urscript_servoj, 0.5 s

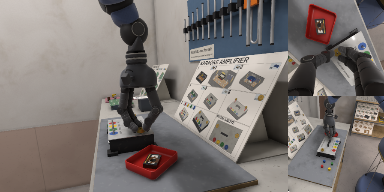R joints 132 34 -121 122 -68 26 45, 636 -154 87, 0 0 -100, -62 79 0, 8, tips 0 -15 176, 15 15 177, -15 16 177. Torso joints 450. Base. Camera 419 -614 252, 45 88 -16, 88 -46 -7
servoj([2.3043, 0.5990, -2.1037, 2.1252, -1.1927, 0.4542, 0.7868])
rq_move(241)
set_thumb([0.000, -0.015, 0.176])
set_index([0.015, 0.015, 0.177])
set_middle([-0.015, 0.016, 0.177])
set_torso([0.450])
set_base([0.000, 0.000, 0.0000])

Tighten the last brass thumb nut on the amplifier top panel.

servoj([2.2686, 0.6171, -2.0557, 2.1298, -1.2325, 0.4401, 1.6493])
rq_move(255)
set_thumb([0.000, -0.011, 0.174])
set_index([0.015, 0.014, 0.177])
set_torso([0.451])
set_base([0.000, 0.000, 0.0001])
